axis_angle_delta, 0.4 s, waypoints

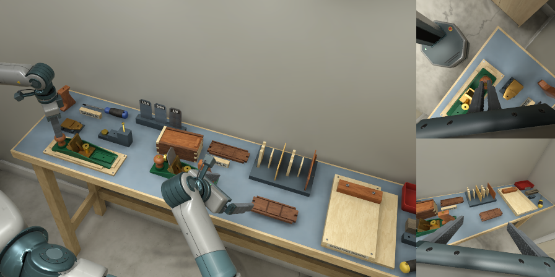R 565 -414 237, 73 -15 -67, -21 -98 0, 128. L 496 301 87, 0 0 -100, 45 89 0, 10. Base. Camera -80 -748 1200, 58 38 -72, 59 -81 4

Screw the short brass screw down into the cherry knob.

right position: 0.0 0.0 0.0; rotation: 0.45 0.30 0.84 0.4
left position: 0.0 0.0 0.0; rotation: 0.00 0.00 1.00 34.7; gripper: 2.5
base: 0.0 0.0 0.0
